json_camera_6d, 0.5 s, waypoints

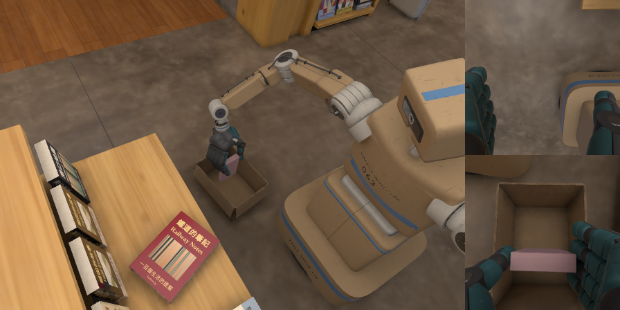R -9 30 1486, 18 81 56, -76 48 -44, 83, tips 0 -55 180, 43 54 184, 14 54 184, -14 54 184, -43 54 184. L 409 545 845, -2 53 85, -52 -73 44, 156, tips 0 97 180, 43 -93 183, 14 -93 183, -14 -93 183, -43 -93 183. Camera 1473, 12 -56 -82
{"right": {"position": [-0.009, 0.030, 1.486], "rotation": [0.626, 0.343, -0.701, -0.758, 0.478, -0.443], "gripper": 0.083, "thumb": [0.000, -0.055, 0.180], "index": [0.043, 0.054, 0.184], "middle": [0.014, 0.054, 0.184], "ring": [-0.014, 0.054, 0.184], "little": [-0.043, 0.054, 0.184]}, "left": {"position": [0.409, 0.545, 0.845], "rotation": [-0.854, 0.431, -0.291, -0.519, -0.733, 0.440], "gripper": 0.156, "thumb": [0.000, 0.097, 0.180], "index": [0.043, -0.093, 0.183], "middle": [0.014, -0.093, 0.183], "ring": [-0.014, -0.093, 0.183], "little": [-0.043, -0.093, 0.183]}}

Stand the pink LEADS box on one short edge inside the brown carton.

{"right": {"position": [-0.018, 0.076, 1.554], "rotation": [0.628, 0.349, -0.696, -0.758, 0.476, -0.445], "gripper": 0.068, "thumb": [0.000, -0.033, 0.177], "index": [0.043, 0.043, 0.183], "middle": [0.014, 0.043, 0.183], "ring": [-0.014, 0.042, 0.183], "little": [-0.043, 0.043, 0.183]}, "left": {"position": [0.408, 0.544, 0.845], "rotation": [-0.855, 0.431, -0.290, -0.519, -0.734, 0.439], "gripper": 0.156, "thumb": [0.000, 0.097, 0.180], "index": [0.043, -0.093, 0.183], "middle": [0.014, -0.093, 0.183], "ring": [-0.014, -0.093, 0.183], "little": [-0.043, -0.093, 0.183]}}
